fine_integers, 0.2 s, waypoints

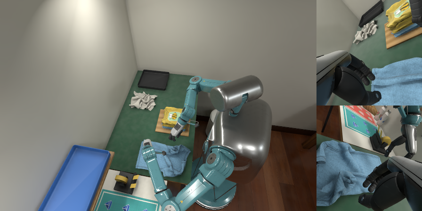R 347 50 114, 1 1 -100, 47 88 1, 17, tips 14 31 124, 21 63 125, 4 63 125. L 477 200 114, 3 -3 -100, -67 74 -4, 25, tips 15 -27 124, 21 -67 126, 4 -66 125. Base. Camera 168 592 1195, 30 -54 -78, -90 -42 -5
34741,5042,11354,7650,30438,145,1650,1448,3114,12396,2103,6255,12507,389,6274,12505,47704,20040,11398,-11220,29120,-622,2499,1500,-2678,12414,2123,-6707,12558,386,-6646,12538,0,0,0

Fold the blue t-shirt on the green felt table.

35441,4341,11154,6451,30728,11,2397,1462,2746,12414,2063,6648,12494,391,6674,12529,45106,19724,10897,-11650,29090,-440,2553,1522,-2730,12421,2120,-6713,12556,391,-6675,12493,-19,4,3
